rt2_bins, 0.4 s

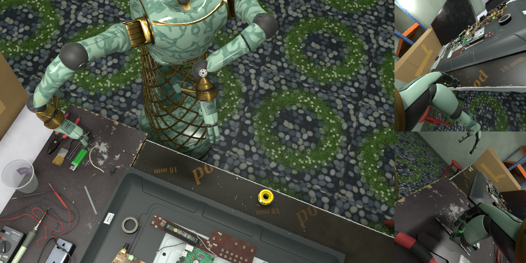R 246 -443 29, 0 0 -100, 79 62 0, 15, tips 13 25 105, 18 53 106, 3 53 105. L 394 -59 119, 0 0 -100, -100 0 0, 81, tips 13 10 103, 18 -89 104, 3 -89 105. Camera 880 -353 1244, -39 21 -90, 39 92 5

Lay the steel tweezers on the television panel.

0 127 129 115 127 128 128 207 128 128 128 128 128 128 128 128 128 128 128 128 128 128 128 0 128 128 128 128 128 128 128 128 128
